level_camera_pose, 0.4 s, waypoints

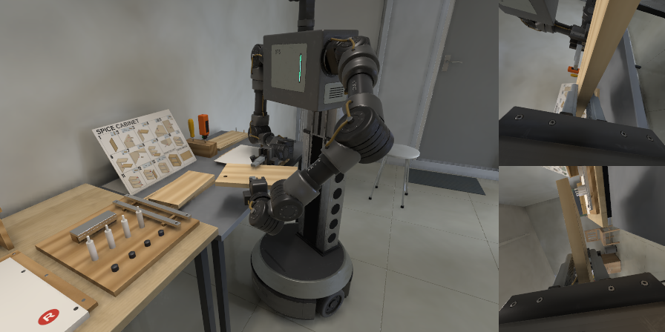R 9 409 894, -51 -1 -86, -1 100 0, 30. L 1 409 789, -17 0 99, 0 100 -1, 16. Base. Camera 1279, -1 40 91, 100 3 0
R502602473449499414499600500030 L500602447483500599500600499016 B500500500

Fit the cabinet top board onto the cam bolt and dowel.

R502602473449500414499600500000 L500602447483500599500600500000
